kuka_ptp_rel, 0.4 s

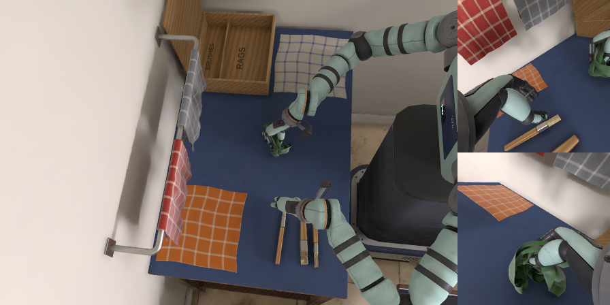R joints 53 27 -49 91 52 -73 85, 553 4 60, -4 37 -93, 100 9 -1, 0, tips 13 31 106, 19 42 106, 3 39 105. L joints 44 69 -41 120 70 -68 85, 500 211 134, 0 -32 -95, -100 0 0, 32, tips 13 -17 105, 18 -62 106, 3 -62 105. Torso joints 236. Base. Camera 519 560 1364, 13 -37 -92, -99 -12 -9

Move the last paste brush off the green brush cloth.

R: PTP_REL {A1 0.25, A2 -2.59, A3 -1.42, A4 -2.76, A5 -2.86, A6 0.37, A7 0.16}
L: PTP_REL {A1 0.28, A2 0.27, A3 -0.76, A4 0.68, A5 -0.80, A6 -2.22, A7 0.77}
L: GRIP(32.2)
